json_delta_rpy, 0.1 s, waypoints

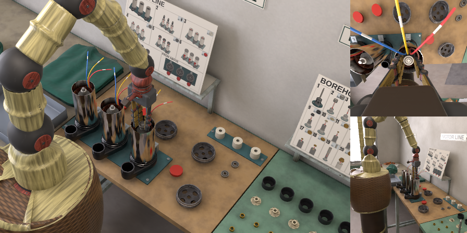R 446 -60 239, 0 0 -100, 0 -100 0, 30. Base. Camera -481 -851 1594, 56 39 -73, 60 -80 4

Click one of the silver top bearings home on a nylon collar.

{"arm": {"position": {"x": -0.1, "y": 0.1, "z": 3.2}, "rotation": {"roll": -0.2, "pitch": -0.2, "yaw": 0.0}, "grip": 0.15}, "base": {"forward": 0.4, "left": 0.3, "turn_left": 0.0}}
